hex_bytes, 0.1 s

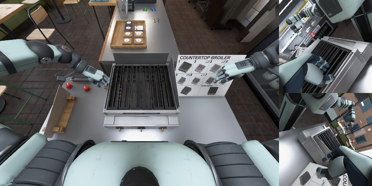R 374 350 262, 0 100 10, -100 0 -1, 13, tips 13 22 104, 13 57 106, 5 37 63, -8 34 55. L -200 413 277, 6 100 -7, -99 7 14, 22, tips 13 -22 104, 18 -57 105, 3 -56 105, -10 -57 102. Base. Head 0 60. Camera 1388, 0 87 49, 100 0 0

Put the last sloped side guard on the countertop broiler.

8018057FE800800800D7E80080080080080080080080080080080080085992581C7EE7F27EBBA9800800800800800800800800800800800800800800800800800
